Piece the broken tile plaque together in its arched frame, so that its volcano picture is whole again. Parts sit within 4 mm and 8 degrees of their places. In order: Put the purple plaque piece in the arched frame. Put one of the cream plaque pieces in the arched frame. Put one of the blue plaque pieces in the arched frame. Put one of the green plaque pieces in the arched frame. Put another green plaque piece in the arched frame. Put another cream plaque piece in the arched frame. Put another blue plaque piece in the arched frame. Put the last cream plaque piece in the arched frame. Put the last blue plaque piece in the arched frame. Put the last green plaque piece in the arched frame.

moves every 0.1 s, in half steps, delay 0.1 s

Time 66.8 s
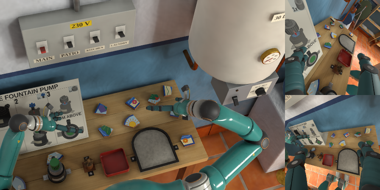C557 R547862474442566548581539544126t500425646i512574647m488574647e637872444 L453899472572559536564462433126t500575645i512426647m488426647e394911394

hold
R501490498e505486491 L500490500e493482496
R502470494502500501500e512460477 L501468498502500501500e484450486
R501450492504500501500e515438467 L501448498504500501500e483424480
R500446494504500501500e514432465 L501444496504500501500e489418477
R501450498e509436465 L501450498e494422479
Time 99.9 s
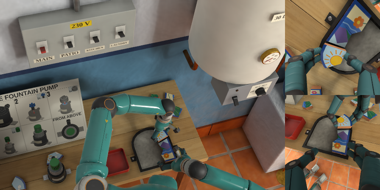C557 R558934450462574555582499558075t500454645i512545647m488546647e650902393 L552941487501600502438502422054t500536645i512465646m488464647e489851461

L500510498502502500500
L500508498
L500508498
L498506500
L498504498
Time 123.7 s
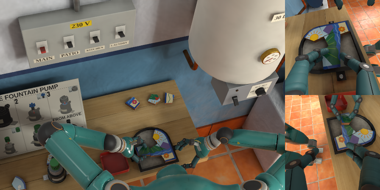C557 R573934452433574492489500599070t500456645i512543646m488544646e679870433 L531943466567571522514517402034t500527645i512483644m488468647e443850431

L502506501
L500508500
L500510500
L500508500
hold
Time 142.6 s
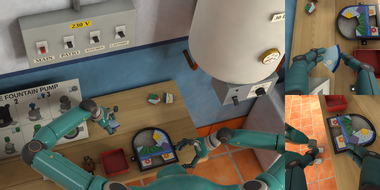C557 R573934452433574492489500599070t500456645i512543646m488544646e679870433 L499926489542588520524510403039t500529645i512475646m488469647e431855415

L525580509501514498500
L510562504
L502536501
L498516499502500501500
hold
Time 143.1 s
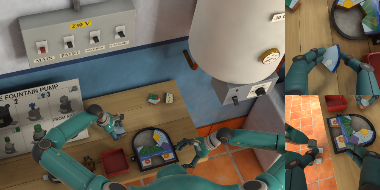C557 R573934452433574492488500599070t500456645i512543646m488544646e679870433 L504943490545588516514510402039t500529645i512475646m488469647e437868422

L500500500
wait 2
L500502500
L500506500
L500508500
L500508500
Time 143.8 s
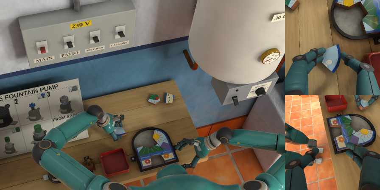C557 R573934452433574492489500599070t500456645i512543646m488544646e679870433 L504944490544588516514511402039t500529645i512475646m488469647e437869422

L500506500
L500504500
L500504500
L498504499
hold
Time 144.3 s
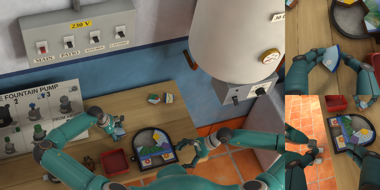C557 R573934452433574492488500599070t500456645i512543646m488544646e679870433 L504946490544588516514511402039t500529645i512475646m488469647e438870423

L500500500
hold
hold
Re502512497
Re504536486
R498502499498500499500e502556478
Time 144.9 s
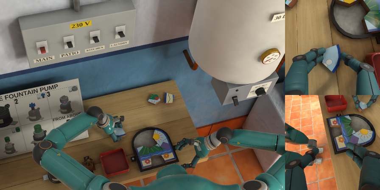C557 R573934452433574492488500599070t500456645i512543646m488544646e679871433 L504946490544588516514511402039t500529645i512475646m488469647e437870423

Re500562474
Re497564470
Re493566470
R498498499e488568469
R499500497e482572468
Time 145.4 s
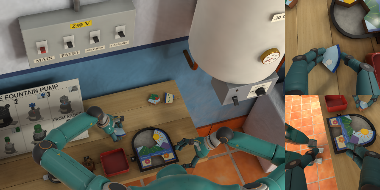C557 R573934452434574492489500599070t500456645i512543646m488544646e678887426 L504946490544588516514511402039t500529645i512475646m488469647e437870423

Re476570466
R498500499e469568467
Re464568466
R499502497499500502500e457568467
Re450566467
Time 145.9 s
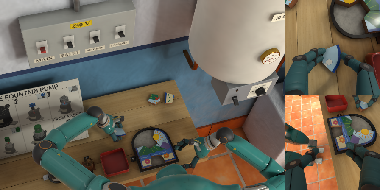C557 R573934452433574493489500599070t500456645i512543646m488544646e671907416 L504946490544588516514511402039t500529645i512475646m488469647e437870423

R498500499e449556473
Re468530487
hold
hold
hold
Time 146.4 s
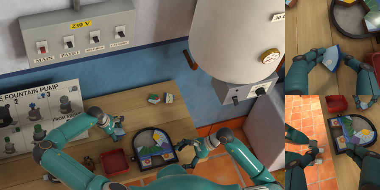C557 R573934452433574493489500599070t500456645i512543646m488544646e662918410 L504946490544588516514511402039t500529645i512475646m488469647e437870423

R491496504 L500502500t500492499i500505499m500508499
R479492511500498500500 Lt500499500i500501500m500501500
R455494524503496499500 Lt500501500i500499500m500499500
R427498537504496500500e439504549 L500498500t500502500i500497500m500498500
R405500547506496501500e420504557 L500488500t500503500i500496500m500497500
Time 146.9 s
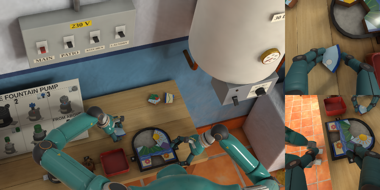C557 R565933456433574492487499599070t500456645i512543646m488544646e658918415 L504946490544588516514511402042t500530646i512474646m488468647e437870423

R392500553508496503500e410496562 L498472499t500506500i500491500m500494500
R388500556508496503500e406488562 L495446497498496499500t500506500m500495500e487464494
R388500556508496503500e404480556 L491424495499490497500m500498500e481450486
R387500557508496503500e403472551 L479422485499476494500i500497501
R385502556508496503500e401466547 L468430476497462489500
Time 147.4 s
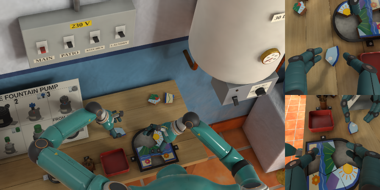C557 R535934471432573494483493598070t500456645i512543646m488544646e633916432 L502932489545588519520511403055t500536646i512466646m488463647e435863421

R388506556508496503500e400462540 L461454471499454486500
R391514555508496503500e398458531 L459476468499450486500i500499500
R404520549507496504500e406458522 L459488468502450485500
R424528540505498503500e420464512 L461496469502450485500
R456532525503500502500 L461500469504448486500
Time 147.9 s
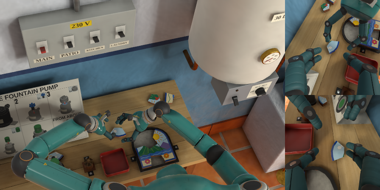C557 R506937485431572494478487597070t500456645i512543646m488544646e605904442 L491923481543581540562506422056t500537646i512464647m488463647e425851403

R483526513 L461500469506450487500
R497516505 L466500472507456488500
L474500477506464490500
L482504487504474493500
L490506494502486497500
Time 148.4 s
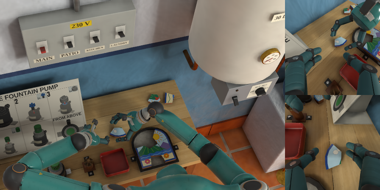C557 R502942488430571495478486597070t500456645i512543646m488544646e598902442 L482923474532574559588500452056t500537646i512464647m488463647e421845389

L497504498501494498500
hold
hold
R506510506502502501500t500504500i500496500m500496500
R510522511t500512500i500488500m500488500
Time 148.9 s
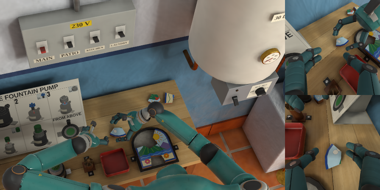C557 R502942488430571495479485597070t500456645i512543646m488544646e598902442 L481924473530573561590500456056t500537646i512464647m488463647e421846387

R507524507t500512500i500488500m500488500
R503516502500502500500t500512500i500488500m500488500
R502508501t500512500i500488500m500488500
Rt500512500i500488500m500488500
Rt500502500i500500499m500499500
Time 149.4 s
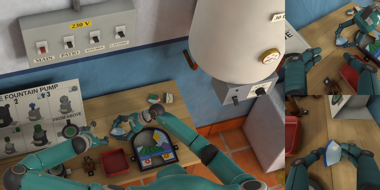C557 R504947489430571497480485597040t500470646i512527646m488530647e599903441 L481924473530573561590500456056t500537646i512464647m488463647e421846387

Rt500505498i500500499m500494498
Rt500510496i500498499m500490497
Rt500512496i500495499m500488497
Rt500513496i500492499m500486497
Rm500485497
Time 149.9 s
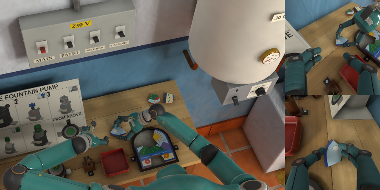C557 R504947489430571497480485597036t500473645i512522645m488531647e599903441 L481924473530573561590500456056t500537646i512464647m488463647e421846387

Ri500496499
Rm500484496
R500496500
R500488500
R500480500500502500500
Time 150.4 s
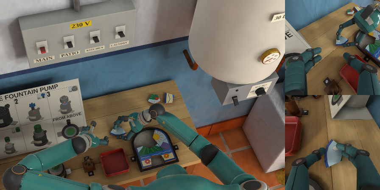C557 R504946489430571497480485597033t500473645i512517644m488531647e599903441 L481924473530573561590500456056t500537646i512464647m488463647e421846387

R505480496500512500500
R512482491501526498500
R519486488501540498500e537546471
R523490486502552501500e533554457 L500500500
R525494482502558501500e523556448
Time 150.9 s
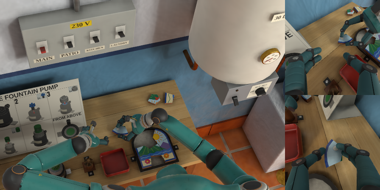C557 R507941488432572513503485599033t500474645i512517644m488531647e605909438 L481924473530573561590500456056t500537646i512464647m488463647e421846387

R525494482502560501500e508550446
R523498486500552500500
R518498490500542500500e500520474
R515498491500540500500e521490515
R516498493502538501500e545446572
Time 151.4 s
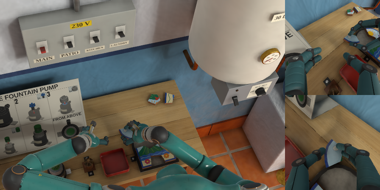C557 R514940484445571544549485586033t500474645i512517644m488531647e608920426 L481924473530573561590500456056t500537646i512464647m488463647e421846387

R519498495502538501500e545408603
R521502496500538500500e520398593
R522498495500542500500e491404572
R523498489500552500500e464424546 L498500499
R526498485501560503500e447448526
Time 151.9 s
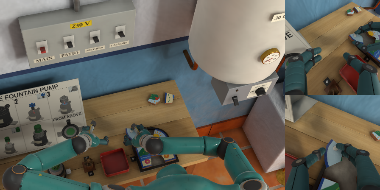C557 R519940482465571561577484562033t500474645i512517644m488531647e614899447 L481924473530573561590500456056t500537646i512464647m488463647e421846387

R526498485501564503500e437462511
R526498485500562500500e434464504
R520496487500554500500e439466500
R515500488500542500500e452474498
R510504492500526500500e469484497
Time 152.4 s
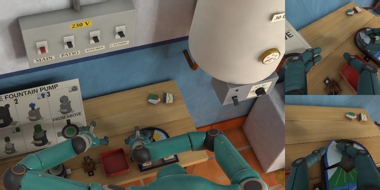C557 R526940478501571571598485514033t500474645i512517644m488531647e599887451 L481924473530573561590500456056t500537646i512464647m488463647e421846387

R507506497500514500500e482490498
R502504501500506500500e490488501
Re494486506
hold
R500498500e497486505
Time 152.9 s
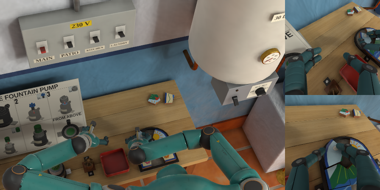C557 R528942478508571570599485504033t500474645i512517644m488531647e594883451 L481924473530574561590500456056t500537646i512464647m488463647e421846387

Re495480504
hold
Re496492502
hold
hold
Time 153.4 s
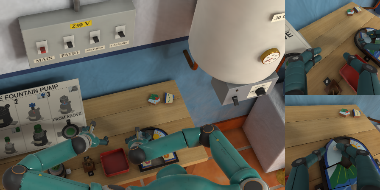C557 R528941478508571570599485504033t500474645i512517644m488531647e593880452 L481924473530574561590500456056t500537646i512464647m488463647e421846387

R500500500
R498500499
R495500497496502500500
R491500495494502499500t500510498m500483495e487488499
R493502496e488484500
R497506498498500499500e491490499
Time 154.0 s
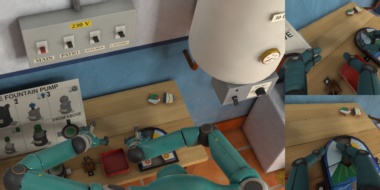C557 R526941477509573568599484504033t500473645i512517644m488531647e591879452 L481924473530573561590500456056t500537646i512464647m488463647e421846387

R500512500e494494501
R500510500e494492501
R500508500e494490501
R500506500e493488500
R500508500e496492500
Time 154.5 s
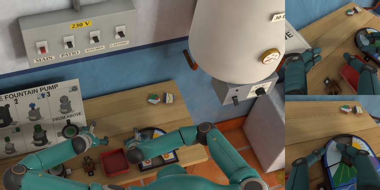C557 R526944477510573568599484504034t500473645i512517644m488530647e589876452 L481924473530573561590500456056t500537646i512464647m488463647e421846387

R500506500e497496501
R501504498
R501504498
R500504500
hold
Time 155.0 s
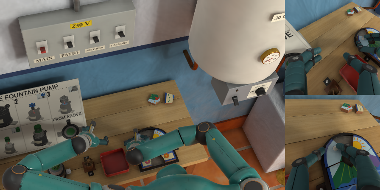C557 R526946477510573568599484504034t500473645i512517644m488530647e589875452 L481924473530573561590500456056t500537646i512464647m488463647e421846387

R498502499
hold
R500502500
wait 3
R501502498500498500500
R504500498500496500500
hold
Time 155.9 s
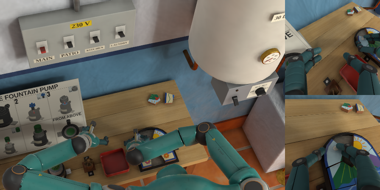C557 R526946476509573568599484504033t500473645i512517644m488531647e589876452 L481924473530573561590500456056t500537646i512464647m488463647e421846387

hold
R500504500
R500506500
hold
R500500500
hold
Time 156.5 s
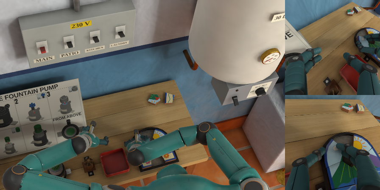C557 R527946476508573568599484505033t500474645i512517644m488531647e589876452 L481924473530573561590500456056t500537646i512464647m488463647e421846387

hold
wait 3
Rt500506499m500490498
R499502502t500501500m500499500
Rt500499500i500501500m500501500
R500500500t500497500i500503500m500502500
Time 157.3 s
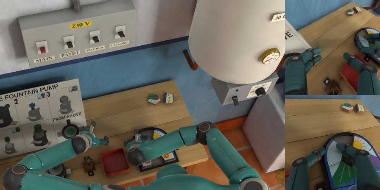C557 R526946476508573568599484505034t500473645i512517644m488533647e589875452 L481924473530573561590500456056t500537646i512464647m488463647e421846387

R502494501t500495500i500505500m500503500
R500486500t500491500i500512501m500506500
R500472500t500492500i500514502m500505500
R500464500i500512502m500501500
R500470500i500508501m500498499
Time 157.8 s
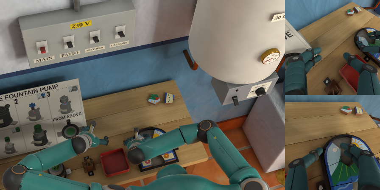C557 R527942476508573568599484505051t500465645i512529646m488538647e590873453 L481924473530573561590500456056t500537646i512464647m488463647e421846387

R500480500m500497500
Rm500498500
R500498500
hold
hold
Re506514499
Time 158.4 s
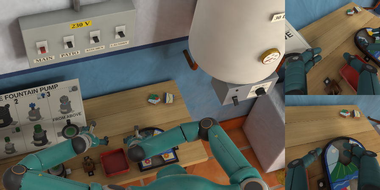C557 R527938476508573568599484505054t500463645i512534646m488535647e590871454 L481924473530573561590500456056t500537646i512464647m488463647e421846387

R499500497e513536494
R501502498e517552492
Re516556486
R500502500e513556482
R498500499500498500500e508540486
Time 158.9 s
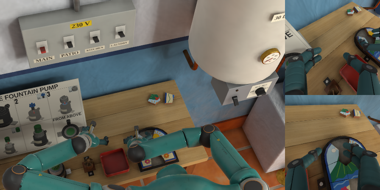C557 R527938476508573568599484505054t500463645i512534646m488535647e593881452 L481924473530573561590500456056t500537646i512464647m488463647e421846387

Re504520493
hold
hold
hold
R504490500t500496500i500505500m500504500 L505498503t500497500i500503500m500503500
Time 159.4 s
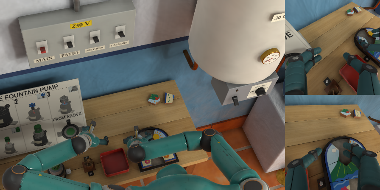C557 R526938476507573568599484506054t500463645i512534646m488535647e594886450 L481924473530573561590500456056t500537646i512464647m488463647e421846387

R512478503500498500500t500490500i500511500m500510500e514478516 L514496511502498501500t500496499i500503499m500503499
R539472513499492502500 L535496527t500498500i500503500m500503500
R568474519500484504500 L556498542502498504500t500496499i500504499m500504499
R596482527497478508500i500503500 L574498560t500501500i500501500m500501500
R615490531497474508500 L586500570502498504500t500501500
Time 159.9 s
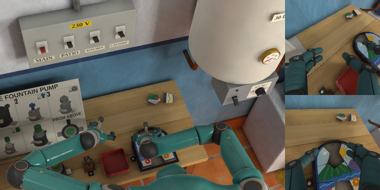C557 R537932479499573568598487515073t500454645i512545646m488545647e606881455 L490923481528573562590502457048t500533645i512468646m488467646e422852394

R620496534497472508500 L592500571504498505500
R620500534495472509500 L592500571504496505500i500499500e562558602
R624502532493472507500 L591500573504496505500
R619502531496474507500 L591500573504498505500
R607506528496476507500 L594502572504498505500
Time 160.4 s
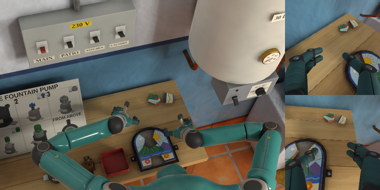C557 R570931488476574562591495541074t500454645i512545646m488545647e652872452 L516923501524573565591507459050t500534645i512467646m488467646e436870421

R586510525496480507500 L592502571504496505500
R555514518498488503500 L592504571502496504500
R528516508499494502500 L591508573502498504500
L590512572504498505500
R502502501 L591518570504498505500
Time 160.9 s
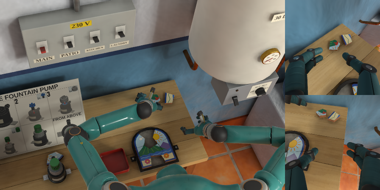C557 R586934492465574557585500552074t500454645i512545646m488545647e673865440 L541925522519572567592512462050t500535645i512467646m488467646e463878442

L589530569502498504500
L580540564502498504500
L564550549503498502500
L543556533503498502500
L520548517
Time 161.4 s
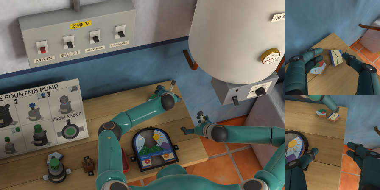C557 R586934492465574557585500552074t500454645i512545646m488545647e673865440 L563935538514571569592516464050t500535645i512467646m488467646e495881451

L504532505
L497518501
hold
L499500502
hold
hold
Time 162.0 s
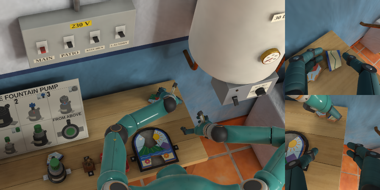C557 R586934492465574557585500552074t500454645i512545646m488545647e673865440 L564941540514571569592517464050t500535645i512467646m488467646e501884450

hold
L498506499
L499514497500498500500
L501518498
L501518498
L501516498
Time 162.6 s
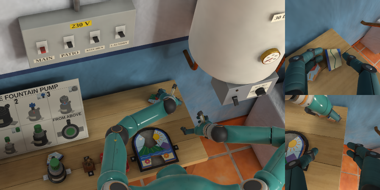C557 R586934492465574557585500552074t500454645i512545646m488545647e673865440 L564943540513571569592517465050t500535645i512467646m488467646e502885450

L500510500
L500506500
L500502500
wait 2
Lt500492500i500508500m500508500
Lt500489500i500512500m500512500
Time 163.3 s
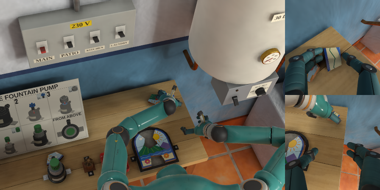C557 R586934492465574557585500552074t500454645i512545646m488545647e673865440 L564945539514571569592517465050t500534645i512467646m488467646e503886449

Lt500488500m500512500
Lt500488500i500511500m500511500
Lt500497499i500500499m500503499
Lt500493497i500501499m500508497
Lt500489495i500503498m500512495
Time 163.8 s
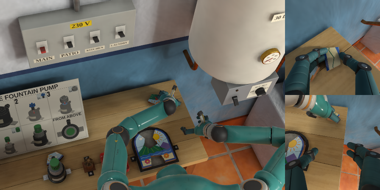C557 R586934492465574557585500552074t500454645i512545646m488545647e673865440 L564945539514571569592517465032t500526646i512480646m488473648e503886449

Lm500512496
Lt500488496i500506498m500515496
Lt500489497i500504499
hold
hold
hold
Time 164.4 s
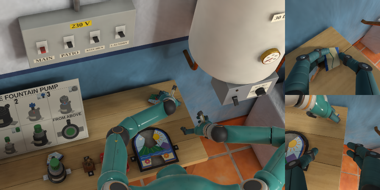C557 R586934492465574557585500552074t500454645i512545646m488545647e673865440 L564945539514571569592517465028t500524645i512485644m488472647e503886449

L500496500
L500486500
L497476498500496500500
L479470489500484500500
L455468477500470500500
L432474465500454500500e461480506
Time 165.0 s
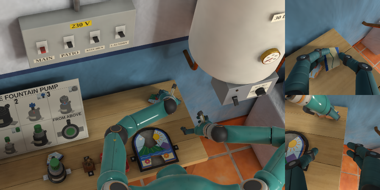C557 R586934492465574557585500552074t500454645i512545646m488545647e673865440 L562941538510571570594517470028t500524645i512485644m488472647e500885450

L419482457500442500500e467462512
L410488452499436502500e477458511
L406496451499434502500e482474506
L405498453499432502500e488480504
L403500452499432502500e488486504
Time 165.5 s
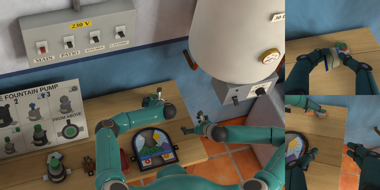C557 R586934492465574557585500552074t500454645i512545646m488545647e673865440 L539936526474570566596516522028t500524645i512485644m488472647e491878452

R500500500 L405500453499432502500e488482504
L405504453497432501500e489480503
L404506455497432501500e486486501
L404510455498434503500e484490499
L413518458498440503500e484498499
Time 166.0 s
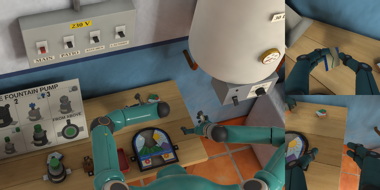C557 R586934492465574558585499552074t500454645i512545646m488545647e673865440 L512937513440571537565515575028t500524645i512485644m488472647e487873452

L428520468499450502500e484506495
L456524480498468499500
L480522490500486500500
L493516496
hold
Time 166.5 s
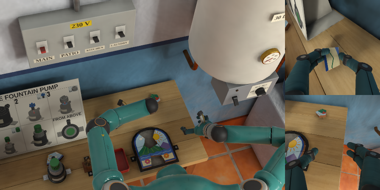C557 R586934492465574557585499552074t500454645i512545646m488545647e673865440 L495942504430571512532516593028t500524645i512485644m488472647e483875451

hold
hold
L502502501
L503506499
L501508498
L500508500
